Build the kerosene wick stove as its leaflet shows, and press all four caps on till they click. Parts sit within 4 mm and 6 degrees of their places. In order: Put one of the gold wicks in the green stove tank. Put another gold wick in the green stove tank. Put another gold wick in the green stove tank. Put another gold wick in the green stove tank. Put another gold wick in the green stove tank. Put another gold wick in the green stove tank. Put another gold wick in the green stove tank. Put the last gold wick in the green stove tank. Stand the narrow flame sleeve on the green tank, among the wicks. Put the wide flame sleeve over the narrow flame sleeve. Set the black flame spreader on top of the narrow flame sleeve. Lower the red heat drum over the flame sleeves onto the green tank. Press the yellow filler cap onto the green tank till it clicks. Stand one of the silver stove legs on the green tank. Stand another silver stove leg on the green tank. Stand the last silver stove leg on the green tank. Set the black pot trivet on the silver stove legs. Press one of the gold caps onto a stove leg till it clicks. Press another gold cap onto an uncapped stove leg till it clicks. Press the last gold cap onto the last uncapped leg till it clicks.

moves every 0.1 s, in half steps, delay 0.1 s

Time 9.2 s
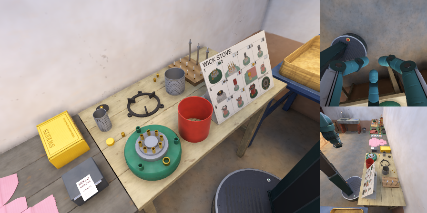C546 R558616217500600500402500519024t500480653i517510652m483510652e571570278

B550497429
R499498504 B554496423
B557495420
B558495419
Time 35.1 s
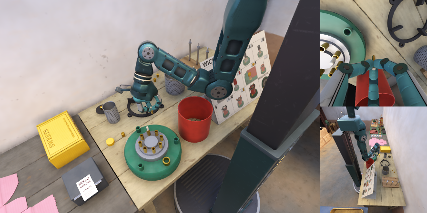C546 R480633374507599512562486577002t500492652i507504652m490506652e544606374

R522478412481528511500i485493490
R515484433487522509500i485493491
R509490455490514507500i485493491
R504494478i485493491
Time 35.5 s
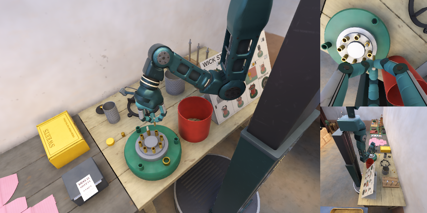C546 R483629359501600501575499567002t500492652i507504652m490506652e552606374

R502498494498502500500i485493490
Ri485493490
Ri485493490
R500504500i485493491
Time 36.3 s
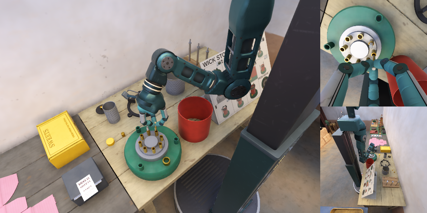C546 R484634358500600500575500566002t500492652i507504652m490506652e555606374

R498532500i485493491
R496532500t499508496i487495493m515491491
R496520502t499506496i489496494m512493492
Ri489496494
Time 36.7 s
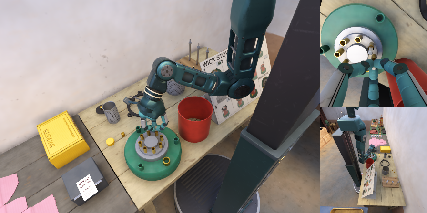C546 R483640358500600500575500566002t500492652i507504652m490506652e558605375

R500500500i489496494m512493493
Rt499507497i489496494
Rt500505498i492497496m509495495
R500502500t500502499i497499498m503498498
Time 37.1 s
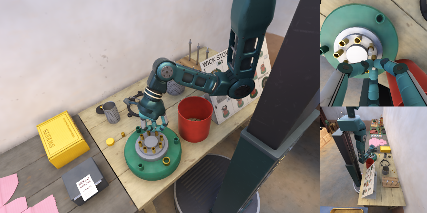C546 R484640358500600500575500566002t500492652i507504652m489506652e558605375

Rt500499500i501500500m499500500
Ri501501500
Rt500498500i502501500m499501500
R500502500t500497500i502501500m498501500
R500498500t500493500i506504500m495503500
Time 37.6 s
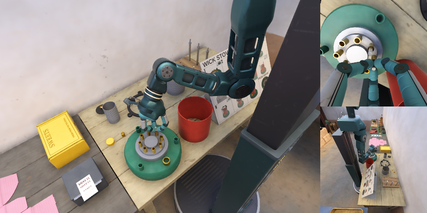C546 R484641358500600500575500566007t500490652i509505652m488507652e559605375

R500480500t500492500i508505500m494504500
R498462502t500493500m496502500
R489460515500496500500
R474468530500490500500
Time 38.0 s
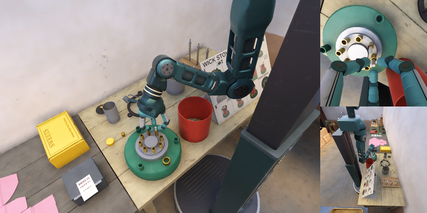C546 R483635358500600500575500566022t500481652i517510652m482510652e555606374

R452484556500482500500
R436498579502476500500
R426510592502472500500
R425520594500470500500
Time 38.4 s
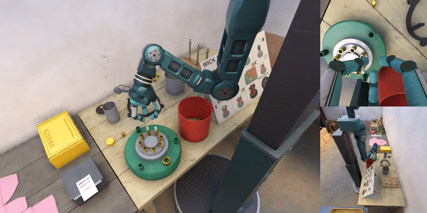C546 R472633372500600500565500576024t500480652i517510652m482510652e539605376

R425526596500468500500
R429528593500466500500
R431530593502464500500
R432532591502464500500
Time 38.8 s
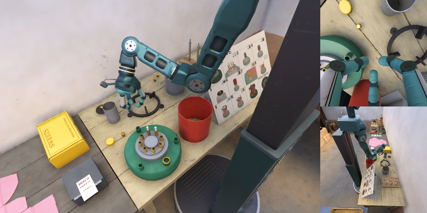C546 R456639392500600500544500590024t500480652i518510652m482510652e520600386

R436536591502460500500
R446538588500456502500
R463536575500452502500
R477532564500448500500
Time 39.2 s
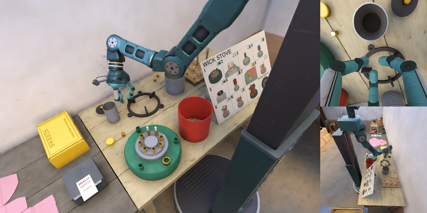C546 R444645410500600500519500598024t500480652i518510652m482510652e506591396

R496528552502442500500
R517526541502432502500
R530522532500426500500
R536512529500424500500
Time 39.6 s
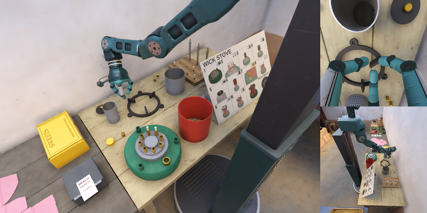C546 R443652422500600501475499597024t500480652i518510652m482510652e494578406

R534506532500424500500
R531504534500424500500
R527500540500424500500
R527500544502424498500
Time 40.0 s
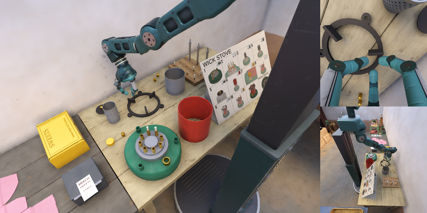C546 R450653429499600500427499569024t500480652i518510652m482510652e491572409

R528496550502426498500
R530496554500428500500
R536496560500430500500
R541496563502432500500
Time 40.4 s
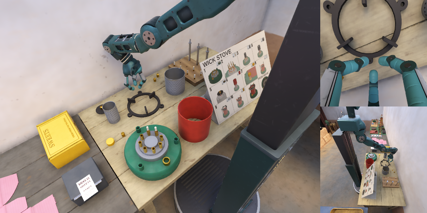C546 R457653441499600499401499514024t500480652i518510652m482510652e494575410

R547496567502436500500
R555496570502440500500
R565496573502446500500
R572496575502450500500
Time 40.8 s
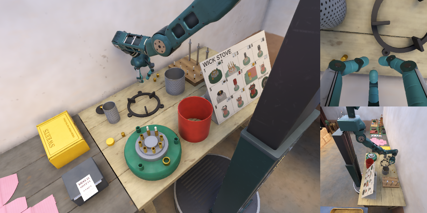C546 R467652454499600500404499472024t500480652i518510652m482510652e502581410

R578496579500454498500
R582498578500458498500
R586498578502460500500
R586498578502460500500
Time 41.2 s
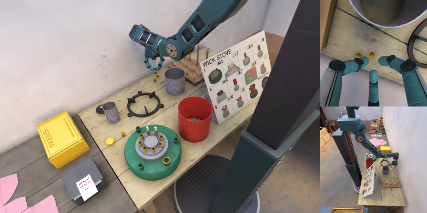C546 R486651473500600500421500438024t500480652i518510652m482510652e517589413

R584498578502460500500
R582500576500458500500
R571500571500452500500
R555498562502444500500
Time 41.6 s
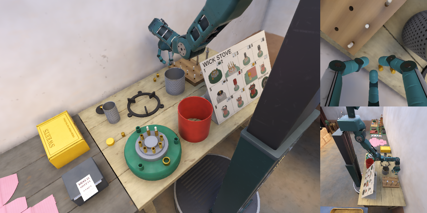C546 R504651490500600499444499417024t500480652i518510652m482510652e526590419

R531500544502448500500
R510502525502460500500
R499500510502474500500
R498500502
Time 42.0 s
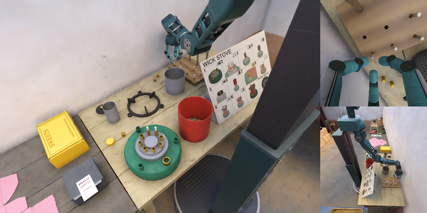C546 R509651499500600500475500403024t500480652i518510652m482510652e530590421

hold
hold
R500502500t500499500
R500514498t500504500i496498500m503498500
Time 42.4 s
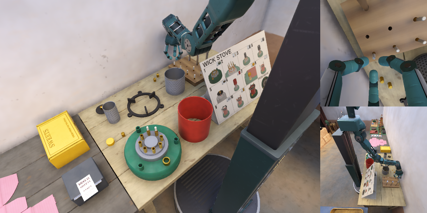C546 R509651499500600500478500403024t500480652i518510652m482510652e530590420

R498526498
R498532498i496498500m503498500
R500530500t500504500i496498500m503498500
R500528500i496498500m503498500
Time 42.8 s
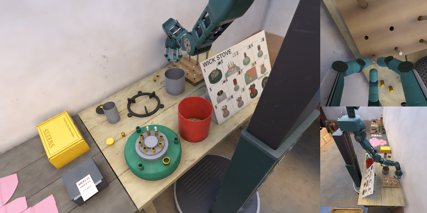C546 R509657499500600500478500403015t500485652i513508652m486508652e530589421

R500524500t500504500i496498500m503498500
R500514500t500504500i496498500m504498500
Ri496498500m504498500
Rt500504500i496497500m504498500
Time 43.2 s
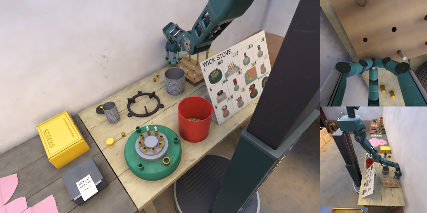C546 R509661499500600500478500403006t500489652i509505653m489506652e530589422

Rt500499500i498499499m501499499
Rt500504497i493496495m507496495
R500498500t500509495i487492491m513493492
R500480500t500512493i485491489m515491490
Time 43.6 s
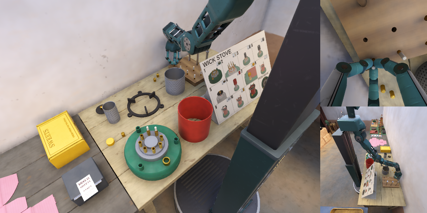C546 R509661499500600500478500403004t500490652i508505652m490505652e530589422

R500464500i485491490
R500460498498504500500t500511494
R502462496498510498500i486492491
R501460490500526500500
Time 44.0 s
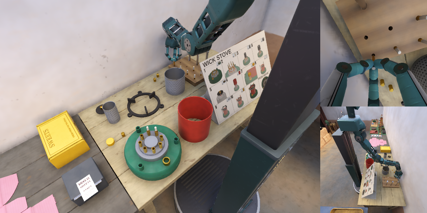C546 R509652498500600500474500403002t500491651i507504651m491505651e530589421

R501456480500542500500
R494450468500554500500
R485444459500558498500
R470446450498546498500
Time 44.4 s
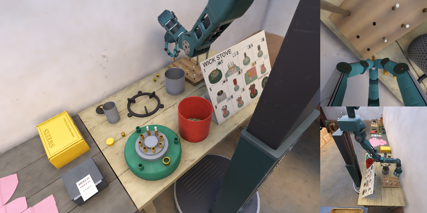C546 R508642492500600501441500419002t500491651i507504651m491505651e527590418

R454450445498530500500
R435456434498510500500
R422460425498492500500
R420466418500478498500
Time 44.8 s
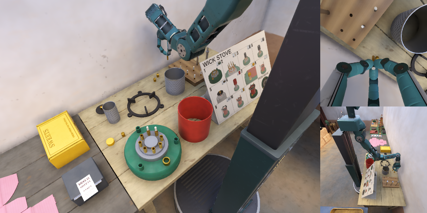C546 R495632478500600500433500425002t500491651i507504651m491505651e521591413

R424474413500470498500
R431480409498464500500
R443486406498462500500
R457492401498462500500
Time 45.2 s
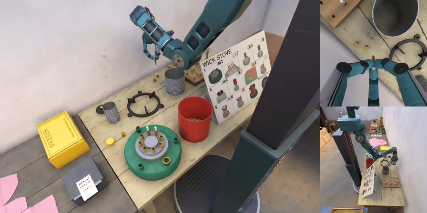C546 R480627459500600501454501411002t500491651i507504651m491505651e518595402

R470498394498464500500
R482500387498466500500
R490502384498466500500
R496506384498468502500
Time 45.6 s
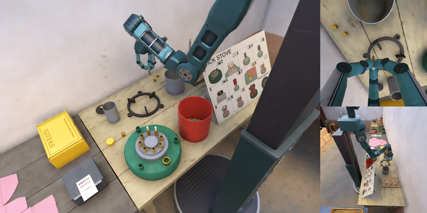C546 R475627434501600501479501402002t500491651i507504651m491505651e522600389

R498508384498468500500
R498508386498468500500
R494508386498468500500i486491491m514491491
R488506387498466500500
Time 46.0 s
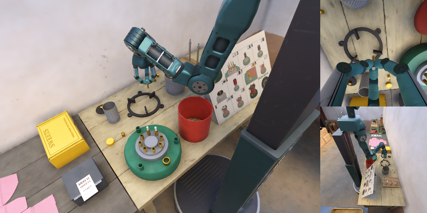C546 R475628409500600501503501400002t500491651i507504651m491505651e531604378

R482504387498464500500i486491491m514491491
R478504387498464500500i486491491m514491491
R476502389498464500500i486491491m514491491
R478500389498466500500i486491491m513491492
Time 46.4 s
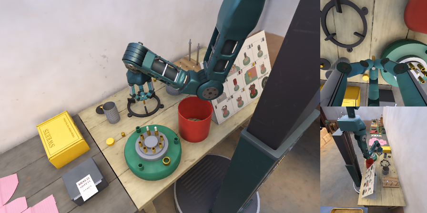C546 R471629388500600501527501404002t500491651i507504652m491505651e533604374

R484500387498466500500i486491491m513491492
R492500388498466500500i486491491m513491491
R499500396498470500500i486491491m514490491
R504500419498478500500i486491491m514490491
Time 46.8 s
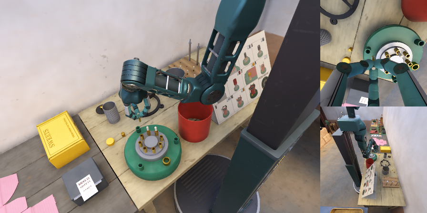C546 R469629361500600501552501415002t500491651i507504652m491505651e532604367

R506500445498486500500i486491491m513490491
R502500474i486491491m513490491
R499500492i486491491m513490491
R500500500498500500500i486491491m513490491
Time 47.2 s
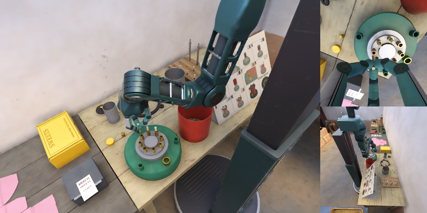C546 R470629354500600500558500418002t500491651i507504652m491505651e531604365

Ri486491491m513490491
R500502500i486491491m513490491
R500516498i486491491m513490491
R500532498i486491491m513490491
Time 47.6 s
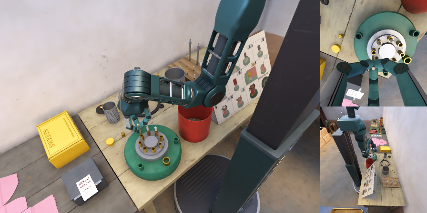C546 R470630354500600500558500418002t500491651i507504652m491505651e532604365

R502538500i486491491m513490491
R500536500i486491491m513490491
R500534500i486491491m513490491
R500532500i486491491m513490491
